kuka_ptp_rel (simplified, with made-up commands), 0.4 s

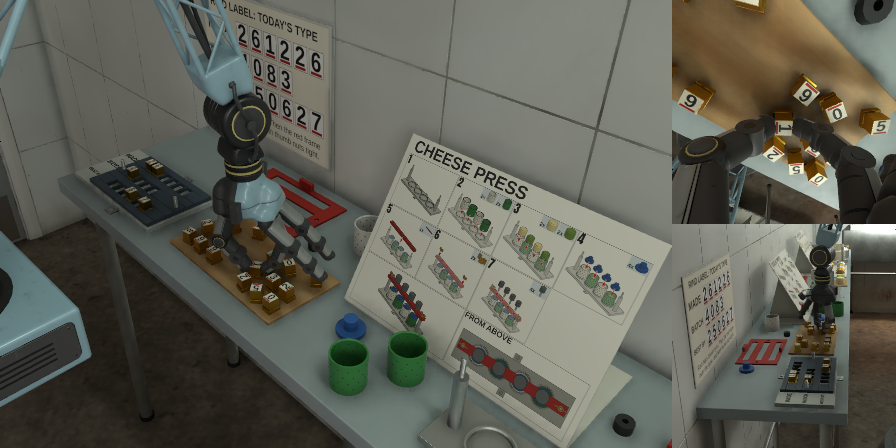R joints -15 31 -14 133 17 16 44, 525 10 40, 2 -4 -100, 54 -84 5, 13, tips 0 -20 175, 30 122 159, 0 17 177, -30 122 159. Torso joints 498. Camera -25 -728 735, 59 58 -56, 71 -71 1

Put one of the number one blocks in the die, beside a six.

PTP_REL {A1 -2.56, A2 -2.84, A3 -2.22, A4 -0.07, A5 -1.33, A6 3.10, A7 1.29}
GRIP(0.0)
SET_thumb({thumb_x 0.0, thumb_y 8.2, thumb_z -4.2})
SET_index({index_x 0.0, index_y -8.5, index_z 6.3})
SET_middle({middle_x 0.0, middle_y -10.7, middle_z -8.1})
SET_ring({ring_x 0.0, ring_y -7.9, ring_z 5.9})
